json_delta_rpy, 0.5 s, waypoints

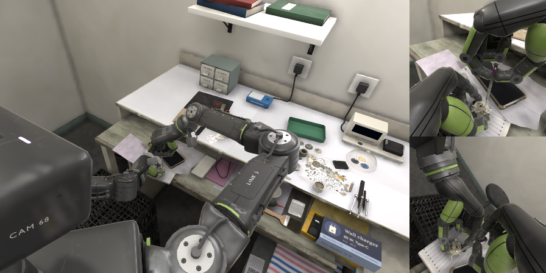R 509 -214 891, 5 10 -99, 20 97 11, 0, tips 18 37 106, 19 52 107, 7 45 63, -11 43 56, -22 42 51. L 498 -204 835, 26 -65 -72, -96 -27 -10, 13, tips 15 -26 124, 16 -65 126, 6 -44 71, -10 -41 63, -22 -39 58. Camera -110 -171 1544, 71 -23 -67, -25 -97 7

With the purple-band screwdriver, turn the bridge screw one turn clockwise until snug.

{"right": {"position": {"x": 0.0, "y": -0.8, "z": -1.5}, "rotation": {"roll": -0.2, "pitch": 0.2, "yaw": -5.8}, "thumb": {"thumb_x": 1.0, "thumb_y": 5.0, "thumb_z": -2.0}, "index": {"index_x": 0.3, "index_y": -4.6, "index_z": -2.5}, "middle": {"middle_x": 0.0, "middle_y": 0.1, "middle_z": 0.0}, "ring": {"ring_x": -0.2, "ring_y": 0.3, "ring_z": -0.1}, "little": {"little_x": 0.4, "little_y": 0.0, "little_z": -0.1}}, "left": {"position": {"x": 0.0, "y": -0.1, "z": 0.1}, "grip": 0.10, "thumb": {"thumb_x": -0.1, "thumb_y": -1.5, "thumb_z": -0.5}, "index": {"index_x": 0.2, "index_y": 2.4, "index_z": -0.5}, "middle": {"middle_x": -0.1, "middle_y": 0.1, "middle_z": -0.2}, "ring": {"ring_x": 0.0, "ring_y": -0.2, "ring_z": -0.1}, "little": {"little_x": 0.2, "little_y": 0.0, "little_z": 0.4}}}
